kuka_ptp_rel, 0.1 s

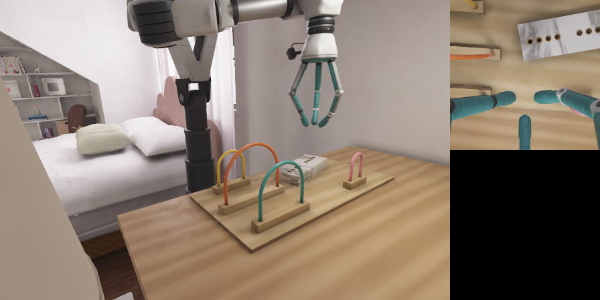R joints 73 24 -74 94 75 -99 11, 602 -54 1023, -1 0 -100, 58 82 -1, 26, tips 0 -19 200, 17 10 200, -17 10 200. Torso joints 482. Camera 906 -624 1135, -73 63 -28, 66 75 -4

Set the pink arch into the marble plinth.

PTP_REL {A1 0.15, A2 -3.61, A3 -0.68, A4 -5.03, A5 -0.82, A6 1.08, A7 0.11}
GRIP(25.6)
